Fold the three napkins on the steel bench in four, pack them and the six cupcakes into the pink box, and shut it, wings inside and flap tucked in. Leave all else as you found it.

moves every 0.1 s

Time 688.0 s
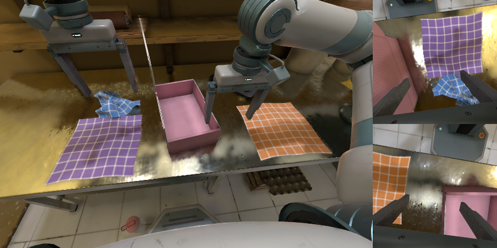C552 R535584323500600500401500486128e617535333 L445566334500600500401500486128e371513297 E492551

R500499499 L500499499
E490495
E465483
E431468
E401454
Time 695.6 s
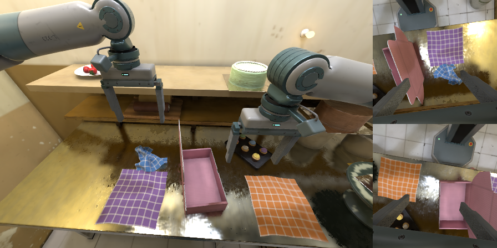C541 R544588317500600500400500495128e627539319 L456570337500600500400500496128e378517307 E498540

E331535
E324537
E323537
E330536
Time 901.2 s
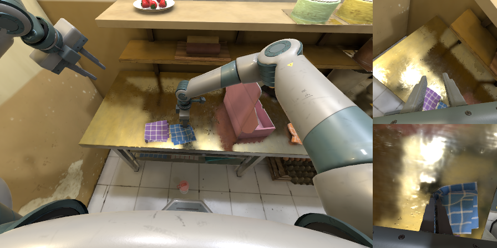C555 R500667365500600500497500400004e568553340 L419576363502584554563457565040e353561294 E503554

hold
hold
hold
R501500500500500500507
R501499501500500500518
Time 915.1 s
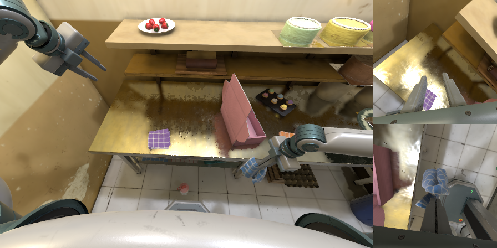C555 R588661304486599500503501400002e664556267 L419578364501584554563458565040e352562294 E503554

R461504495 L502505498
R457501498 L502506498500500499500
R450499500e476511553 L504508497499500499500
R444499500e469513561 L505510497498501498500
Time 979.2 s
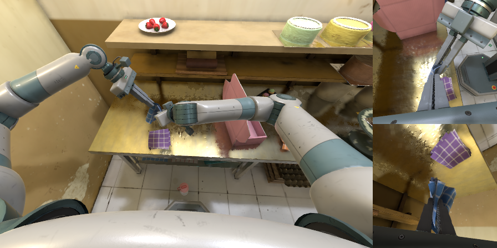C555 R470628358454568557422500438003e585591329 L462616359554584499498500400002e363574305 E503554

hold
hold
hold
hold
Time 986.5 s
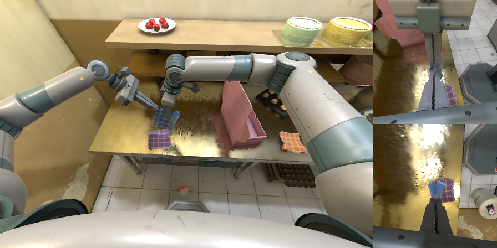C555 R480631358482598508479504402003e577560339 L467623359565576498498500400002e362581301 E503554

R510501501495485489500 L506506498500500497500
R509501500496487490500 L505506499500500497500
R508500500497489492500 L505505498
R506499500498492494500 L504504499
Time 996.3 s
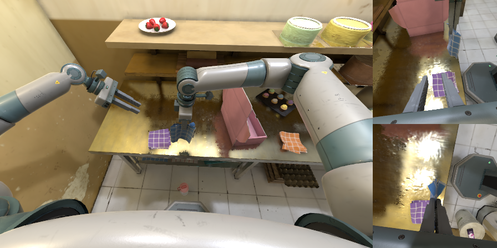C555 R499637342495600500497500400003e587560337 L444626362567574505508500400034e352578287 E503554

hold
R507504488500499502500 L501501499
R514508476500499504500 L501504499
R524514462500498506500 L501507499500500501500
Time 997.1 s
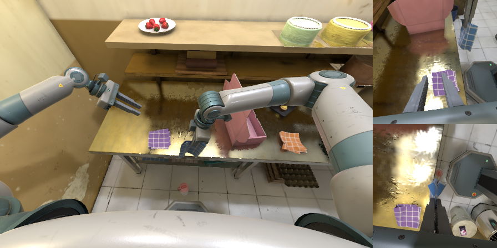C555 R512646322484599501500501400003e605568330 L443631363566575506508500400034e352579287 E503554

R535519463500499503500 L500513500500499501500
R535519469e535513477 L501514501
R536519472e535510476 L500515500
R538519475 L500516500
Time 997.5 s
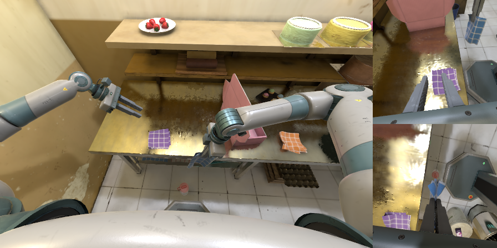C555 R524652312482598501501501400003e618574322 L443636363566575506509500400034e353581287 E503554

R539519476 L500516500500499501500
R540518478 L500517500
R541516481 L500517501
R543514484 L500518501500499501500
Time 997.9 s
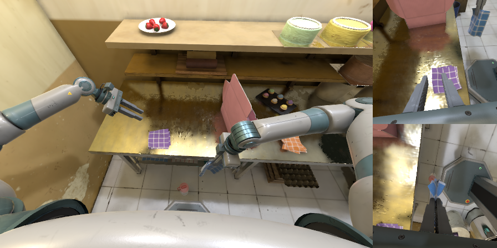C555 R537659306482598500501501400003e631577311 L443642364565576506510500400034e354583287 E503554

R544511488 L500518500
R547508491 L500519500500499501500
R550505495 L500519500
R555502496e542477451 L500519501500499501500
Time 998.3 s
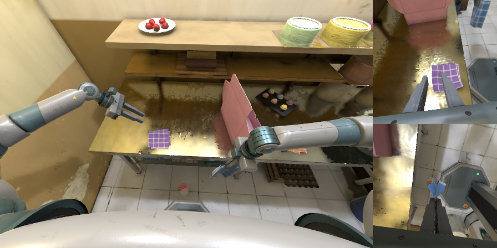C555 R553662303482598500501501400003e645575297 L442649364565576507511500401034e355586287 E503554

R559501497 L500519500
R561501497 L500518500500499502500
R560501497 L499518501
R556501497 L499518501
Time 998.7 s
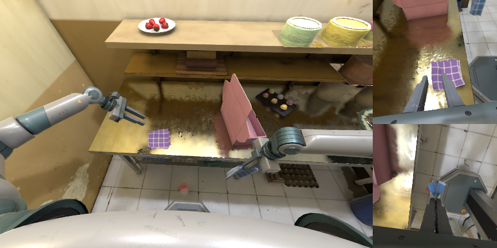C555 R573662303482598500501500400003e659566278 L442655365563577507512500401034e356589288 E503554

R550500498 L499518501500499501500
R543498501 L500518500e504505503
R538496504 L499518500500499501500
R534494509 L499517501501499501500
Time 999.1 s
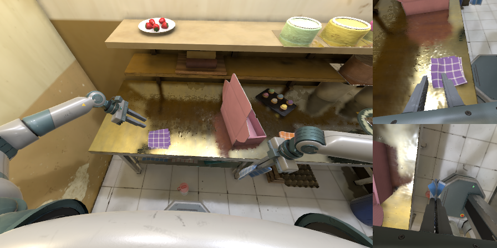C555 R588661304482598500501500400003e665561263 L442661365563578508512500401034e357590288 E503554

R532493513 L499516501
R528493518 L499515500500499501500
R522493521 L499514500
R514495524 L499513500500499501500
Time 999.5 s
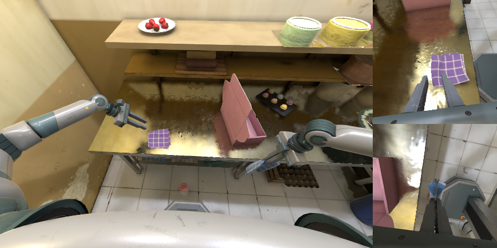C555 R597659310482598500501500400003e667558258 L442667366562578508513500401034e358593289 E503554

R508496527500499498500e496497519 L499513500
R503498533500498495500e491499534 L499512500
R501499538501496492500e486499545 L499510500
R500499543501495490500 L499509500
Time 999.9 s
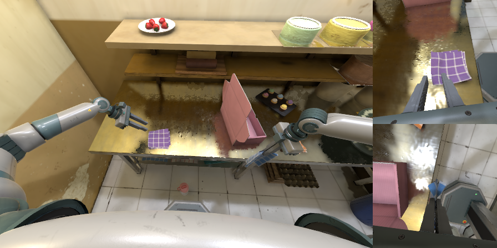C555 R598659321487599500504500400003e664558266 L441671366561579509514500401034e359595289 E503554

R499499543501494489500 L499507500500499500500
R499498538500494490500 L500506500
R499499529500495492500 L500504499
R500499517501497495500 L500502499
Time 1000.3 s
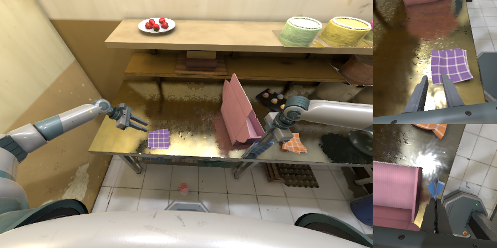C555 R598659334498600499510499401003e658558281 L441673366561578509515500401034e360596288 E503554

R500499507
hold
hold
hold
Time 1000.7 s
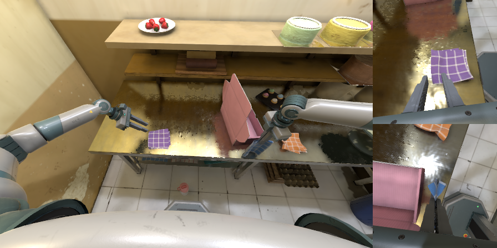C555 R598659335499600500511500401003e657558283 L441673366561579509515500401034e360596289 E503554

hold
hold
hold
R500499499 L499499500
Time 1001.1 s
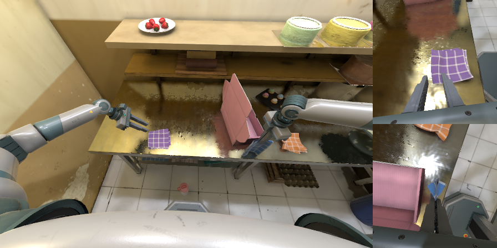C555 R598659335499600500511500401003e657558283 L441673366561579509515500401034e360596288 E503554

hold
hold
L500499499
hold
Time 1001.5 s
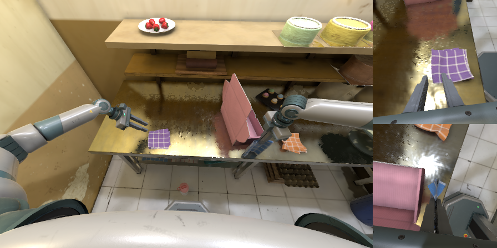C555 R598659335499600500511500401003e657558283 L441674366561579509515500401034e360596288 E503554

hold
hold
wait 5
R499501506499500500500
R499502513497500499500
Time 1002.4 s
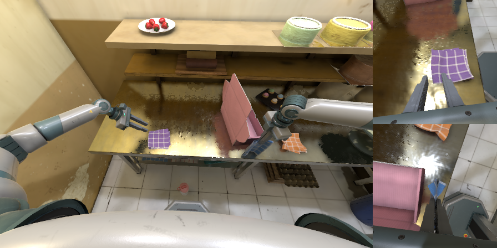C555 R598659335499600500511500401003e657558283 L441673366561579509515500401034e360596289 E503554

R498504521496500499500
R497505526495500499500
R496506529495500500500
R496506529495500500500
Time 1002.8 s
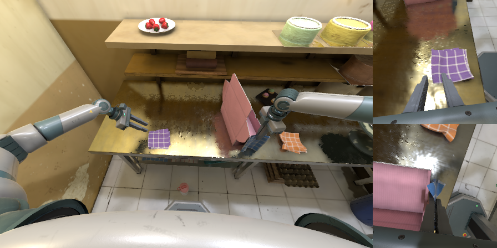C555 R597661343500600494511494401003e652559291 L441674366561579509515500401034e360596288 E503554

R497507527495500499500
R497508526495500499500e476505531
R497510525495500499500e476506529
R497511525495500499500e474506530
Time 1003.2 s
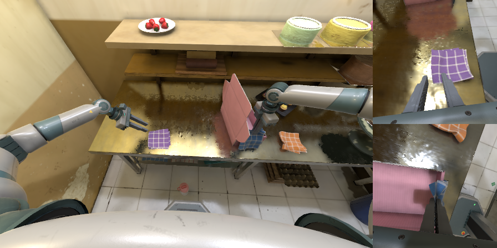C555 R596664353501599488511488401003e645561301 L441674366561579509515500401034e360596288 E503554

R497512525495500499500
R498513524495500499500
R498513523496500500500
R498514522496500500500
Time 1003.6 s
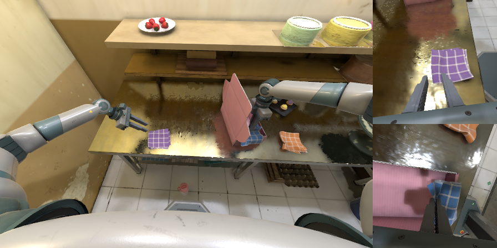C555 R595668361502598481511481402003e636564309 L441673366561579509515500401034e360596288 E503554

R498514520497500500500
R498514519497500499500
R498514519498500499500
R498515518498500499500
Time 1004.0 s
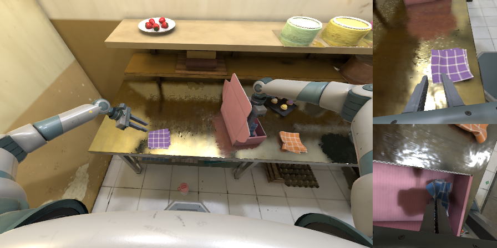C555 R594673368502597477511477403003e628569316 L441673366561579509515500401034e360596288 E503554

R498515517498500499500
R499515516498500500500
R499514514
R499513513
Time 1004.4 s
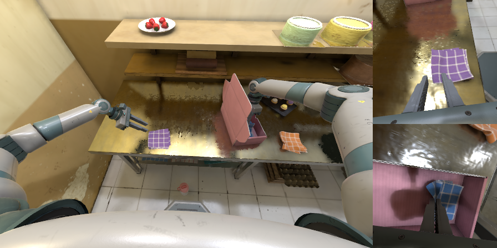C555 R594679374502597474511474404003e620574320 L441673366561579509515500401034e360596288 E503554

R499511511
R499511509
R499510507
R500509506
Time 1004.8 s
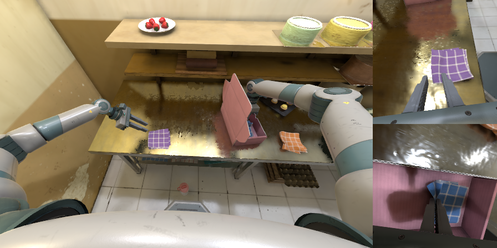C555 R593683378502597474511474404003e614578322 L441673366561578509515500401034e360596288 E503554

R500508505
R500506504
R500503502
hold
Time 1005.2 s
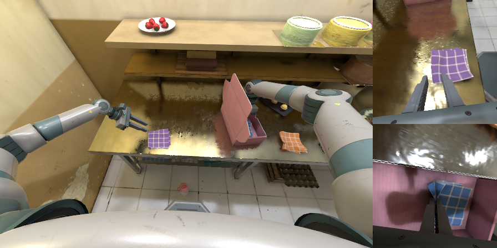C555 R593685380502597474511474404003e611580323 L441673366561578509515500401034e360596288 E503554

hold
hold
R501502499498500499500
R501504499496500499508
R500504500495500499500
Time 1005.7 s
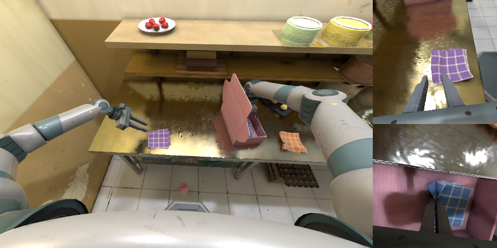C555 R593686380502596473511473404005e608581324 L441673366561579509515500401034e360596288 E503554

R500501502495500499517
R499498505
R499497507498499500500
R499496508
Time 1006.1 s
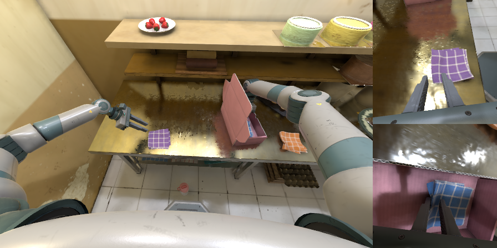C555 R593686382503595468510468406022e601584327 L441673366561578509515500401034e360596288 E503554

R499495509
R500494509
R500494508500500500503
R499493508
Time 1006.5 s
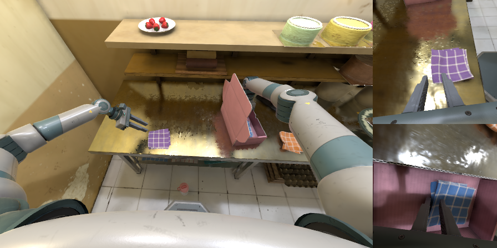C555 R592685386503595468511468406025e593585329 L441673366561578509515500401034e360596288 E503554

R499492507
R499489506501500499500
R499487505503500499500
R500483503505500500500
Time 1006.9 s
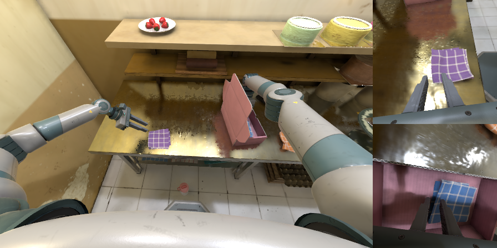C555 R592682389503595468511468406025e587586331 L441673366561578509515500401034e361596288 E503554

R502481501507500501503e548474494
R502478496508500501500 L502498499500500501500
R501475492509500501500
R501472485509500502500 L500499499
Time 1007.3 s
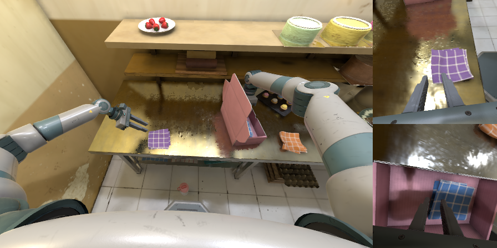C555 R592676389503597477511477403028e605575328 L441673366561579509515500401034e360596288 E503554

R503469480509501502500
R503469476509501502500
R503470475509500502503
R503475478508500502500
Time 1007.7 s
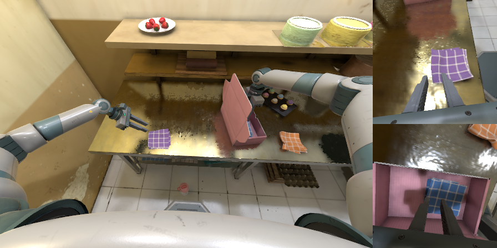C555 R593666383502599488511488401029e625565319 L441673366561579509515500401034e360595288 E503554

R502481482506500502500
R501488490503500501500e512490491
hold
R500498498
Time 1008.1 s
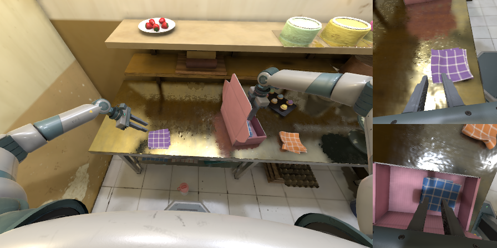C555 R593662379500600494511494401031e632561314 L441674366561579509515500401034e360596289 E503554

hold
hold
hold
hold
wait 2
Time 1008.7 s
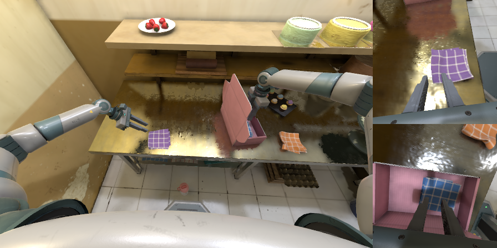C555 R594662378500600493511493401031e632561314 L441674366561579509515500401034e360596288 E503554

R501498490
R503498480501500500500 L501499499
R505497468502500500500 L501499499501500499500
R506496460503500501503
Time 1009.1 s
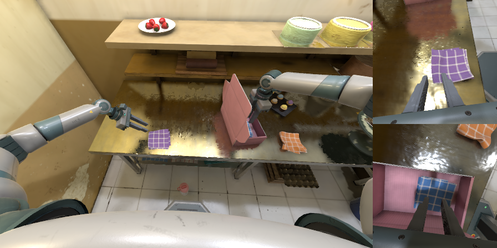C555 R595661372501600494511494401031e636560310 L441674366561579509515500401034e360596288 E503554

R506495453503500501500
R506495449e529494468 L501499499500500499500
R506496447502500500500e529493465 L501500499
R506497446502500500500e527494465 L501500499500500498500
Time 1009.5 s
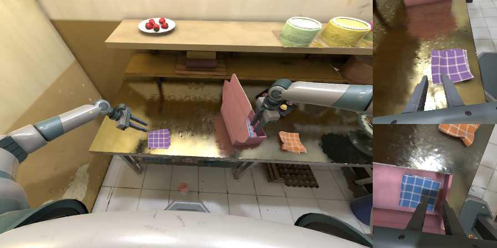C555 R597660355500600498511498401034e647558299 L441674366562578509515500401034e360596288 E503554

R505497445502500500500e526497463 L501500499
R505497446501500501503e523497465 L501500499
R503497449501500501500 L501500499500500499500
R502499451 L502501499
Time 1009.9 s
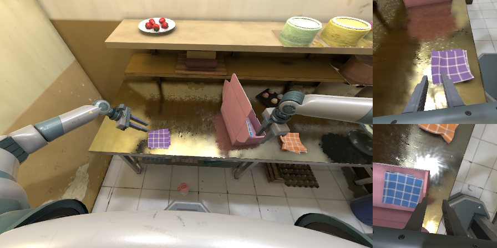C555 R598659338500600500511500401037e655556286 L442674366563577510515500401034e360596288 E503554

R501499453
R501500454 L502501500
R500500456 L503503500
R500501457 L504506500
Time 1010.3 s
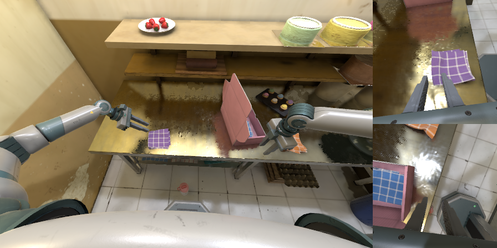C555 R599659323499600501511501401037e661557276 L443675367564577509515500401034e361597288 E503554

R500501461 L506509499
R499502464 L506512500
R495502469499501502500 L507514500
R489503472499503505500 L507515500
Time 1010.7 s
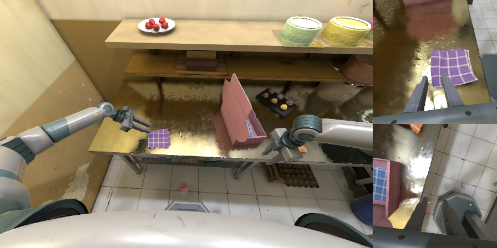C555 R598660311498600500510500401037e664558268 L445679367564577509515500401034e363600289 E503554

R481504475499505508500e504502488 L507515500
R474504477500506511500e503502489 L505514500
R468504481500506511500e500503498 L504513500
R463504485500506510500 L503513500
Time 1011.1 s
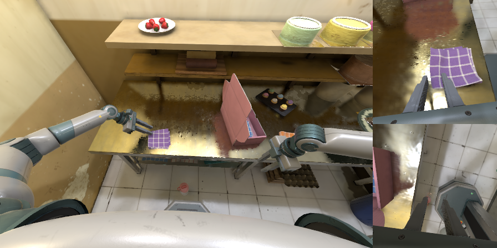C555 R589662304487599500504501400037e665559264 L447684367564577509515500401034e365603290 E503554

R459502491500504507500 L502512500
R455500496 L501511500500500500497
R449499500 L500507500
R443498501 L500504500500500500495
